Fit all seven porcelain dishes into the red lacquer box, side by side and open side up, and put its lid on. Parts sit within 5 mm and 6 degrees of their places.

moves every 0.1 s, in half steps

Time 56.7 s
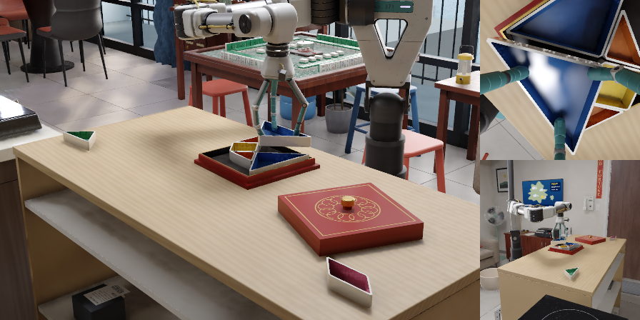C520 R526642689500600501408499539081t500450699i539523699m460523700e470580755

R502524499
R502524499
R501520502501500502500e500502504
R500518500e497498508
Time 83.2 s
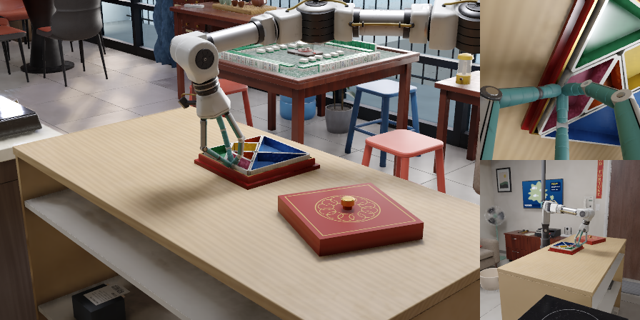C520 R497652659524596517582471550000t500495697i505504699m497505699e553571699

Rt500499500i501500500m499500500
R503492501t500499500i501500500m499500500
Rt500499499i501500499m499500499
R503492501t500495500i505503499m494502499
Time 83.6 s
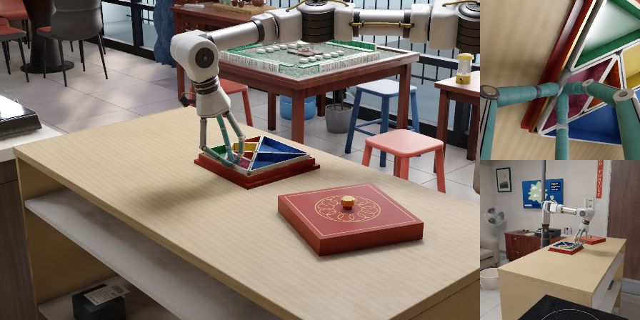C520 R497651659524596517582471550004t500492697i507506700m495507700e553571699

Rt500489502i508504500m489504500
Rt500489502i507503500m490503500
Rt500495501m495501500
Rt500501501
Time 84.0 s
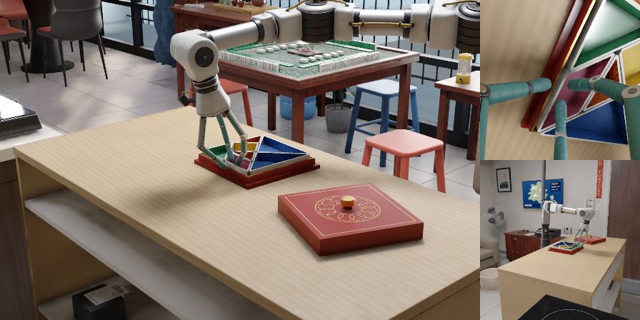C520 R497651659524596517582471550024t500481699i515509699m485510699e553571699

hold
hold
hold
R510460494t500494500i506503500m495502500
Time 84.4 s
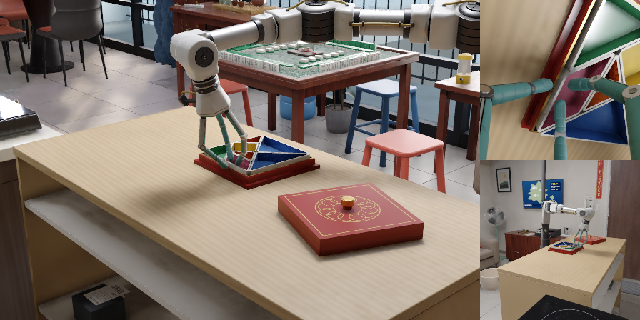C520 R497650659524596517582471550023t500483700i515509699m484510699e553571699

R523426482498500501500t500493500m494503500
R552412451495500504500
R582424420495498509500
R606452393492498512500
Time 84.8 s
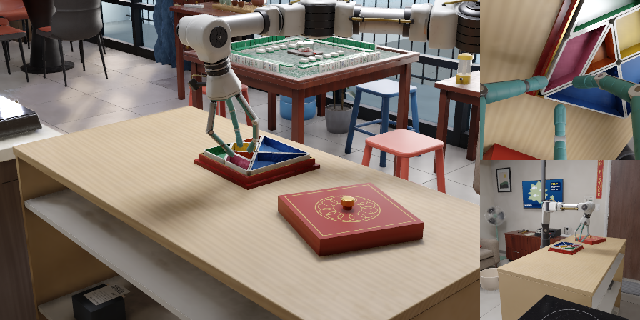C520 R504639650521597515582475551036t500476700i521512699m479512699e554569702

R620474379490498513500
R624488373490498513500
R628494373490498513500
R627496372488498513500
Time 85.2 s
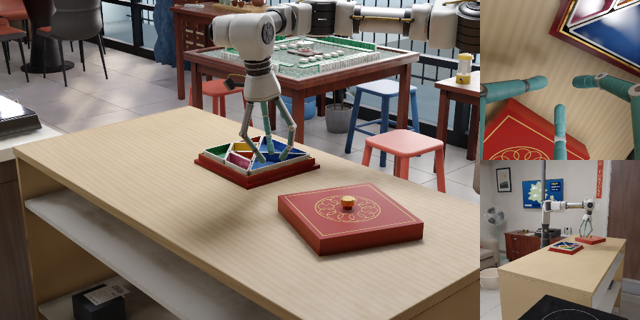C520 R523637629512599510583484553036t500476700i521512699m479512699e554569703

R627496372488498513500
R626496374487498512500
R626498374487498512500
R621498376489498511500
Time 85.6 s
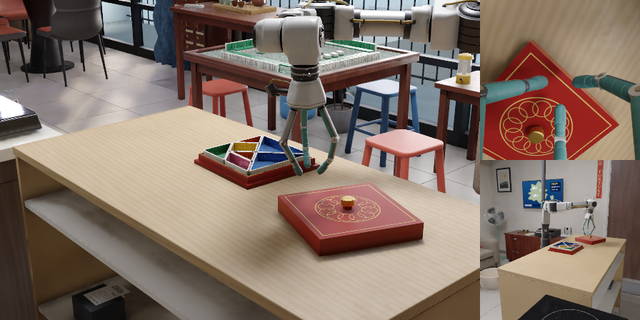C520 R543637608505600504584494555036t500476700i521512699m479512699e552571695

R615500383491498510500e486518411
R598506400494498507500e489514418
R577512424495500504500
R549510455497500503500
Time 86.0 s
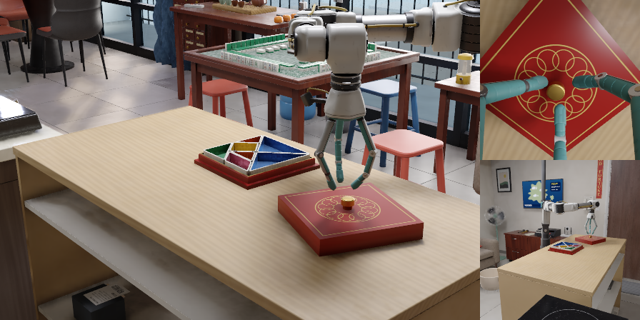C520 R558638592501600501583499555036t500476700i521512699m479512699e551573681

hold
R510500494
hold
hold
hold
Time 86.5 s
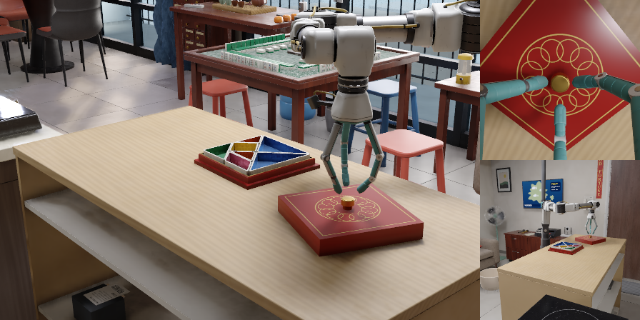C520 R559639590500600500583500555036t500476700i521512699m479512699e551574678

R503522501
R503544501
R503558503
R503552503
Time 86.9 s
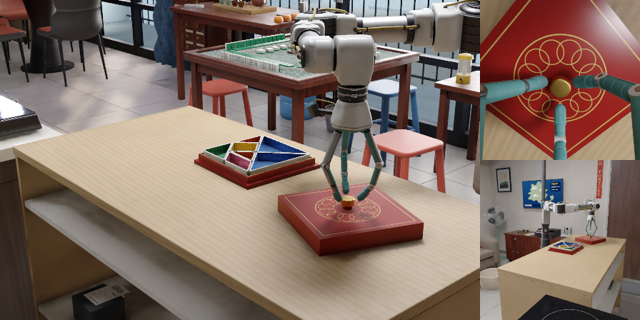C520 R559645590500600500583500555036t500476700i521512699m479512699e551575678

R503532503
hold
hold
R503500501
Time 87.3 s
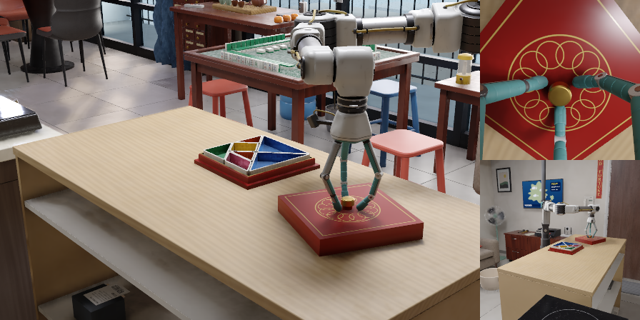C520 R559649590500600500583500555036t500476700i521512699m479512699e551576678

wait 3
Rt500503500i498499500m502499500
Rt500505500i497498500m503498500
Ri497498500m503498500
Rt500505500i497498500m503498500
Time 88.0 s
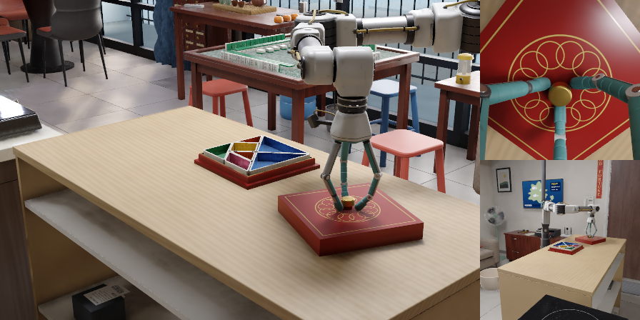C520 R559649590500600500583500555027t500481699i517510699m482510699e551576679

Rt500505500i497498500m503498500
Rt500505500i497498500m503498500
Rt500501500i496498501m503498501
Rt500502499i499499500m501500500
Rt500518494i480488492m520489492
Rt500534485i462478479m539479479
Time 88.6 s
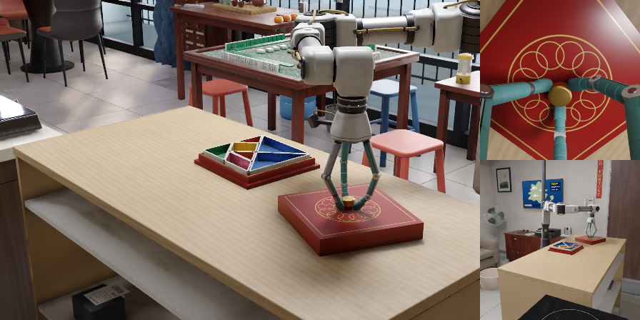C520 R559649590500600500583500555020t500484699i514509699m485509699e551576678

R503492501t500543478i450471468m550471468
R501462504t500541480
R497428510t500539481i452471470m547471470
R486404536498496501500
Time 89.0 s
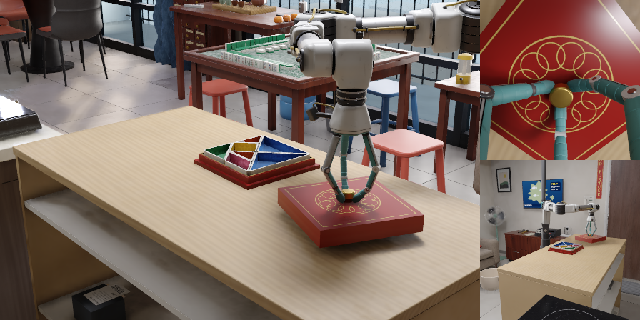C520 R559643591500600500583500555017t500486698i513508698m486509698e551575679

R470400566500494500500
R452426601500490500500
R439456621500488500500
R433482634500486500500
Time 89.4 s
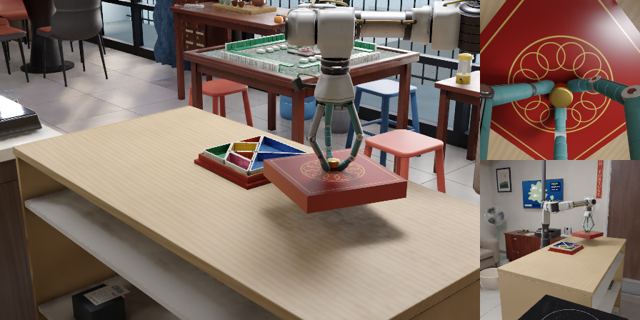C520 R551633606500600500580500560017t500486698i513508698m486509698e552571692

R432490637500484500500
R433494639500484500500e541480624
R433494639502484499500e546486620
R431496640502484499500
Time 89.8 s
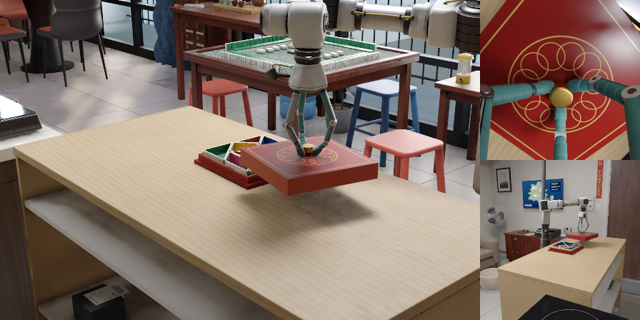C520 R539632628500600500574500567017t500486698i513508698m486509698e558568713

R431494640502484499500
R431496640500482500500
R431494640501484502500e553490584
R433496639501484502500e552494576
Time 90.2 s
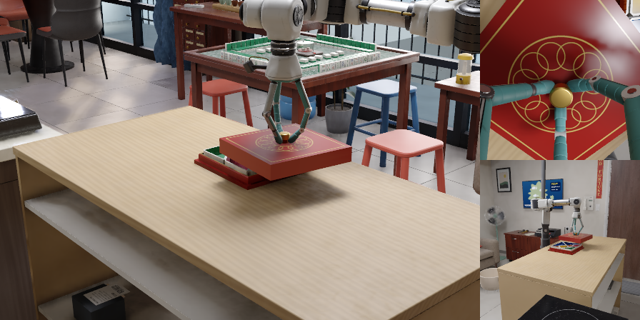C520 R527632651501600500568500574017t500486698i513508698m486509698e567565729

R433496639501486502500e548498565
R435498634501486502500e544498556
R438502626500490500500e533500540
R453512598500492500500
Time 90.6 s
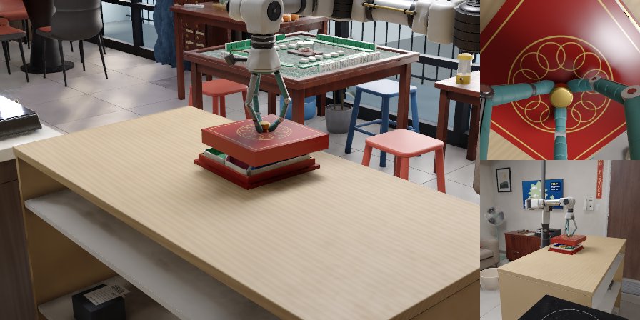C520 R516633672501600500562500578017t500486698i513508698m486509698e574565739

R467522569
R483518537
hold
R500500504
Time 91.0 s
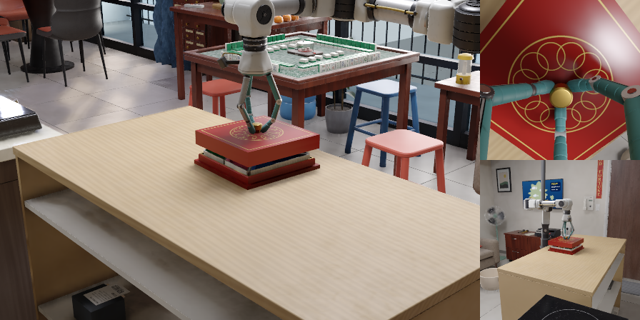C520 R512636679501600500561500579017t500486698i513508698m486509698e577565742

hold
Rt500538482m547470470
R504496499
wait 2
R503496497
R502496495
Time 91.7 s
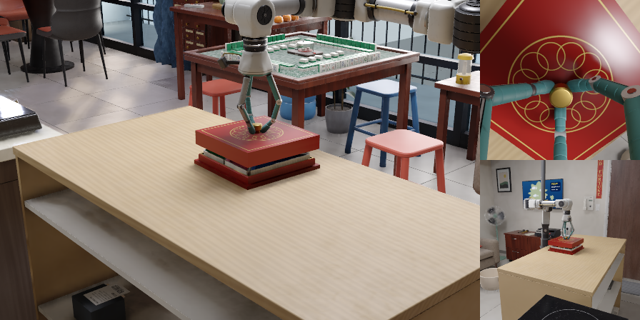C520 R513636679500600500561500579017t500486698i513508698m486508698e577565742

hold
hold
hold
hold
R502508499
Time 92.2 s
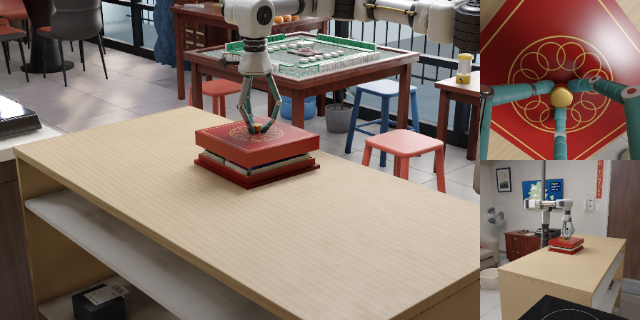C520 R512636678500600500561500579017t500486698i513508698m486508698e577565742

R499520498503500501500
R499530498
R502532499
R502528499
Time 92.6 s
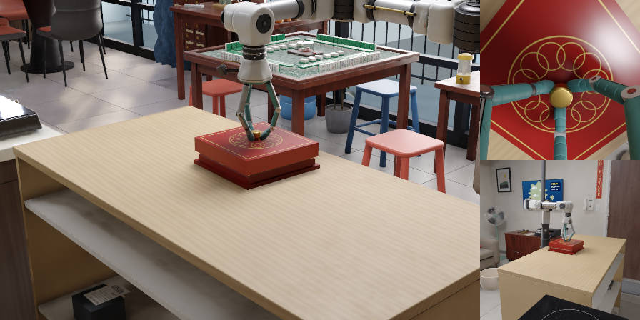C520 R512642678500600501561499579017t500486698i513508698m486508698e576565741

R504526500
R504522499
R504518499
R502514499m547470469e493514494
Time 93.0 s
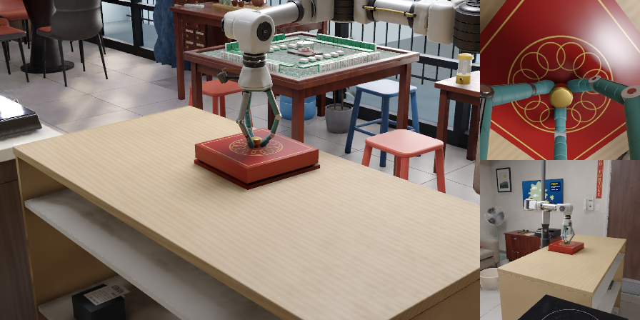C520 R512646678500600501561499579017t500486698i513508698m486508698e576566741

R502508499
R502504499
hold
hold
R504500499t500529488i463477479m537476479
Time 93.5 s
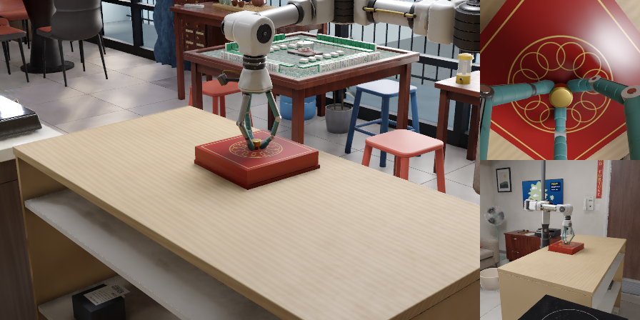C520 R512647678500600501561499579017t500486698i513508698m486508698e576567741

Rt500510497i486492495m513491495
Rt500499500i500500501m500500501
Rt500499500i501501500m499501500
Rt500499500i501501500m499501500
Rt500499500i501501500m498501500
Rt500494500i505503500m495503500
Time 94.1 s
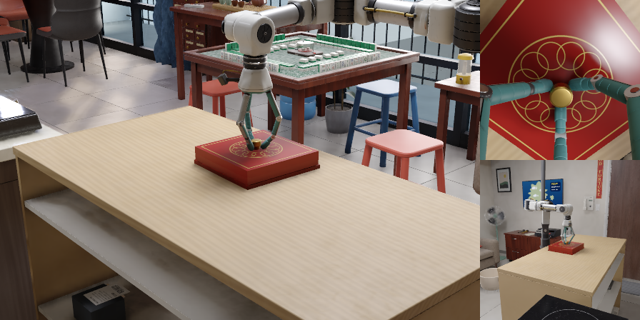C520 R512647678500600501561499579023t500483698i516510698m484510698e576567741

Rt500486501i512506501m488506501
Rt500484501i513507501m487507501
Rt500486501i512506501m488506501
Rt500490501i508504501m491504501
